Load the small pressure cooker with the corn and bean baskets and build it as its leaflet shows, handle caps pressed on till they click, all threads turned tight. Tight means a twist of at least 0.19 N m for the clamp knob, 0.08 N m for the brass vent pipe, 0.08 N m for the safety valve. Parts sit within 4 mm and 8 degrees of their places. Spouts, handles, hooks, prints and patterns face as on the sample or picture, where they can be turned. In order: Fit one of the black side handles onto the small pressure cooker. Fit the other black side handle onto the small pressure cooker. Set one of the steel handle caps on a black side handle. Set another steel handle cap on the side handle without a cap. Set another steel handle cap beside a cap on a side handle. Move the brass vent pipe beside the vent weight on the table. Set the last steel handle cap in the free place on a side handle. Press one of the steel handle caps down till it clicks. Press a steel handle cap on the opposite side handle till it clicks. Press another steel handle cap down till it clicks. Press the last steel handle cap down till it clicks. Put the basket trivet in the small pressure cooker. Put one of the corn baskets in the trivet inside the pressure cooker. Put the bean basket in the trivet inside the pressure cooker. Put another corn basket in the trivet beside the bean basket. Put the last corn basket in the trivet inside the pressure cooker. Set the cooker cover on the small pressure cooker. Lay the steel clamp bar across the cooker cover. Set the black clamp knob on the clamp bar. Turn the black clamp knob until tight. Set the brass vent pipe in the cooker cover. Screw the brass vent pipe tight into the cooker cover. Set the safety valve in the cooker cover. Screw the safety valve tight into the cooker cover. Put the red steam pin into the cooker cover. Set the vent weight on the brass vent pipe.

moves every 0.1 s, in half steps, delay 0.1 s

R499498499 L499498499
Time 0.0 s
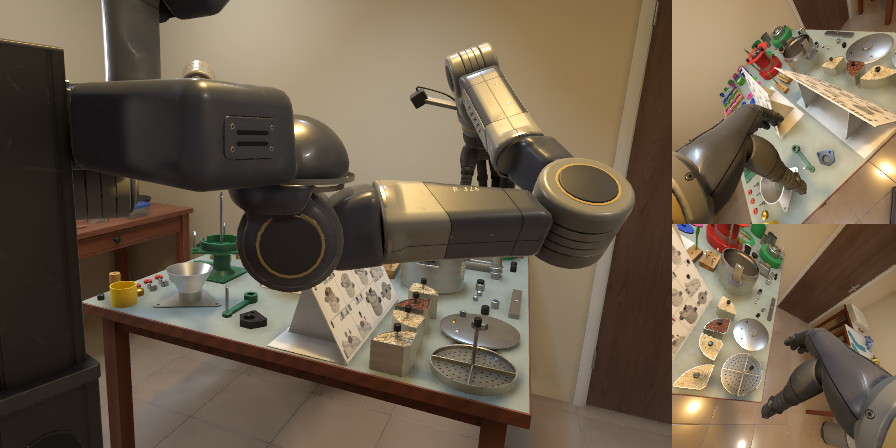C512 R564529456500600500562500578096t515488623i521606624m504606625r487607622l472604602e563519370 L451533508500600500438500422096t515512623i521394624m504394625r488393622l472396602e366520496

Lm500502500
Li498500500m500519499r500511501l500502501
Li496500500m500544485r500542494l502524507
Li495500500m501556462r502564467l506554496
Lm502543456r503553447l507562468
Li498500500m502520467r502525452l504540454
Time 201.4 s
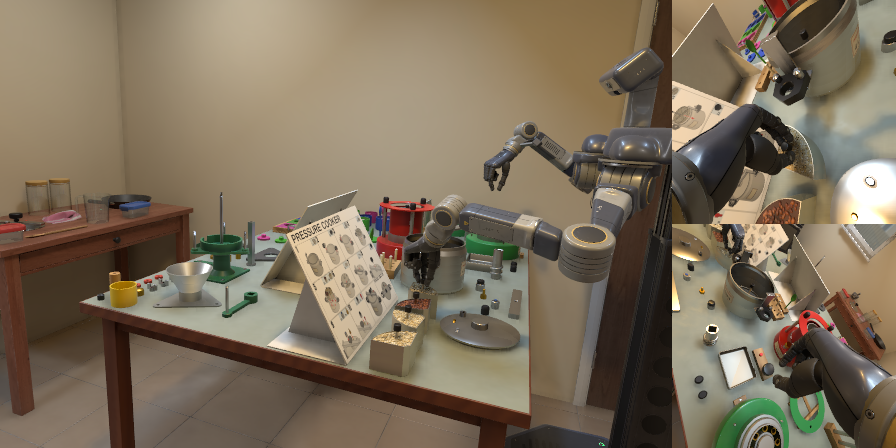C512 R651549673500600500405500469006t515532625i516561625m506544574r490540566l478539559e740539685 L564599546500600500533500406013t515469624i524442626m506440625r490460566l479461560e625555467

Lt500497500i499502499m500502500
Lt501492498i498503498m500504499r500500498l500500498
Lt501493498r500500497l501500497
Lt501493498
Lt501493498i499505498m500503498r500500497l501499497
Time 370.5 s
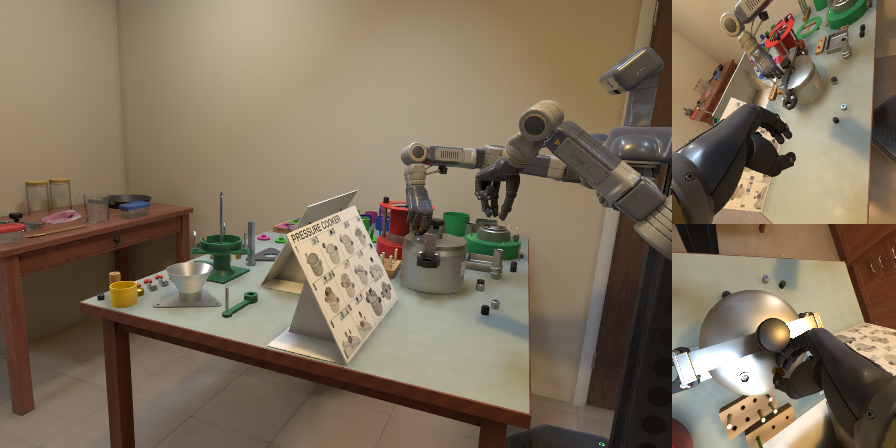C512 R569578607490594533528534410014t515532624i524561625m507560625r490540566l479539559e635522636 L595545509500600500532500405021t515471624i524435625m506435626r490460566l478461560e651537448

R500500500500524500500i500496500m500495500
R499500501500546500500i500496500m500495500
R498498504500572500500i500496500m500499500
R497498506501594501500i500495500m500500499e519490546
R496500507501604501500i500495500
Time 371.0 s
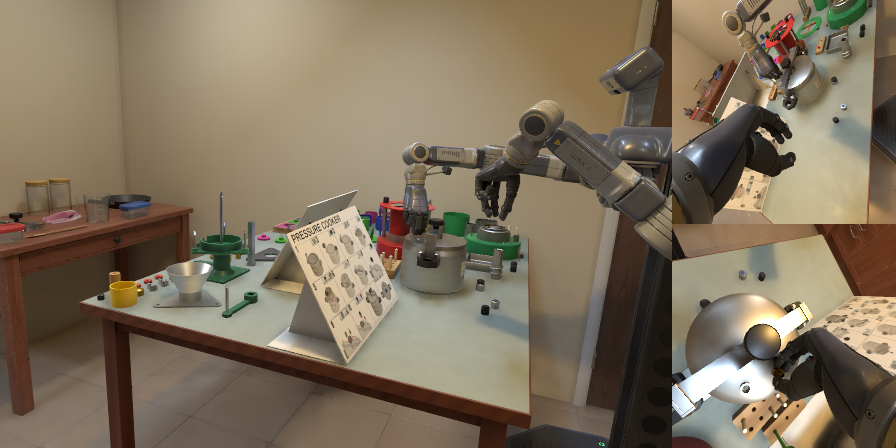C512 R568578607506594534487535407012t515529624i524555625m507557626r490540566l479539559e637521643 L595545509500600500532500405021t515471624i524435625m506435626r490460566l478461560e651537448

R497500508499606501500t501505499i499499499m499495498e516480537
R496500510499606501500t501512497i498497498m499491497r500500498l500501498e516472529
R497498511501606501500t502518495i498495497m499488496r500500497l501500497e514470517
R500498511501606501500i499494497m499488495e510468507
R504500513500606500500m499487494r500500497l501500498e507466499
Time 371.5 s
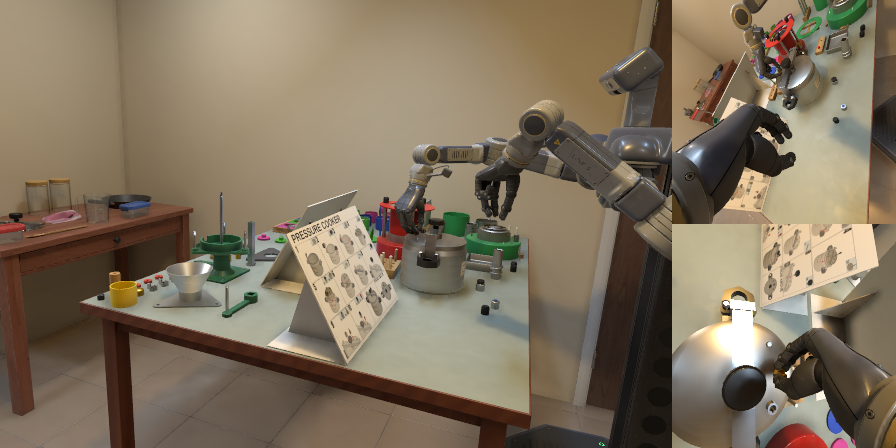C512 R567578608530594517419534453007t515533624i523552624m507557626r490540564l479539558e641516650 L595545509500600500532500405021t515471624i524435625m506435626r490460566l478461560e651537448

R507500513501606499500t501514495m499486493r500500497l500500498e502470487
R510502513501604499500i499498499m499487493l500500498e496474479
R513502510501604499500t500512495r500500497l500500498e494480473
R514502509500606497500e489486466
R517502509500606497500t499511496m498485493r500501497l500501498e487494463
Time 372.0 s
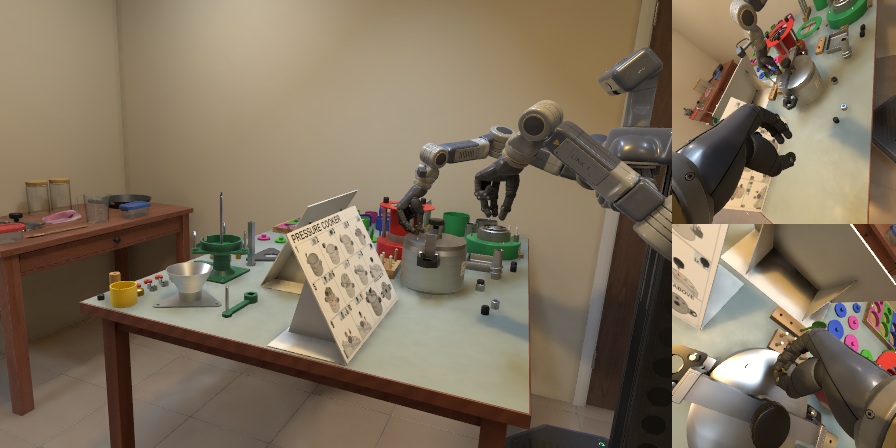C512 R567578609529594484417533544004t516536623i523550623m507559626r491540560l479539554e641507647 L594545509500600500532500405021t515471624i524435625m506435626r490460566l478461560e651537448

R520502506500604497500e485500461
R521502502500604497500m498483492l500501498e483508459
R521500499500602497500r499501499e483514459
R520500498499584496500e484516463
R517500495499562496500t496511496i499496499r499501499l500501499
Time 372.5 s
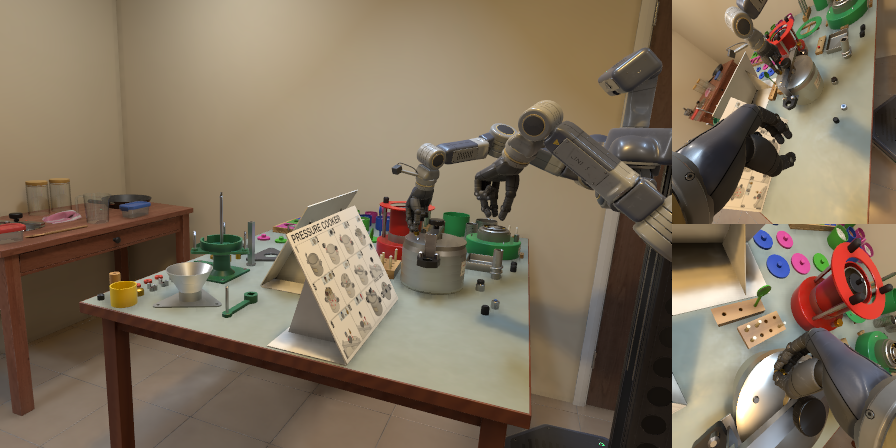C512 R567578610501594466492534594003t518536623i523551624m504557626r490541557l479540552e638507638 L594545510500600500531500405021t515471624i524435625m506435626r490460566l478461560e651537448

R513500493500534497500
R510500493499510499500t493512496r500501499
R510500493
hold
R504498502500500500500t492512496m502486493r500501500
